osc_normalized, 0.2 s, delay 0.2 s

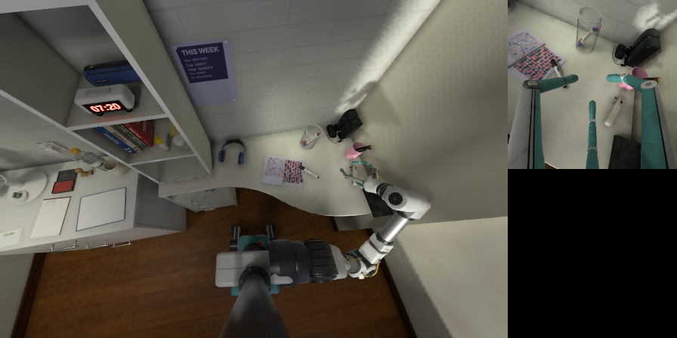R 438 -517 193, 70 14 -70, 5 -99 -15, 65, tips 0 -39 200, 34 20 199, -33 19 200. Base. Camera 130 -13 1014, 38 -1 -93, -4 -100 -1

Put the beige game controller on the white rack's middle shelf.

[-0.099, -0.205, -0.156, -0.063, -0.004, -0.078, 0.25, 0.000, 0.000, 0.000, 0.000, 0.000, 0.000, 0.000, 0.000, 0.000, 0.000, 0.000, 0.000]
